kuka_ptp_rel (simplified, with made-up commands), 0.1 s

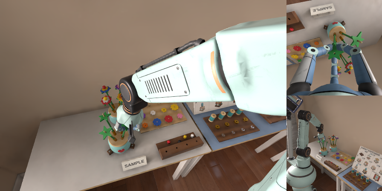R joints -23 -3 127 3 35 -29, 349 170 1054, 19 16 -97, 62 74 24, 22, tips 0 -12 146, 11 7 146, -27 16 146. Torso joints 281. Base. Head -16 46. Camera 50 187 1533, 67 -19 -72, -28 -96 0

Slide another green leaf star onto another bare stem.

PTP_REL {A1 0.00, A2 0.50, A3 0.12, A4 0.05, A5 -0.62, A6 -0.06}
GRIP(7.2)
